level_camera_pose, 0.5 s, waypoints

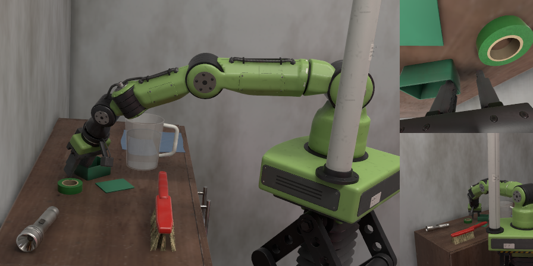R -278 571 1401, -40 85 35, -66 0 -75, 36. Camera 602, 3 30 95, 100 -9 0
R430643600460585535434500425036

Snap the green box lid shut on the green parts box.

R434635601461585535433500426076
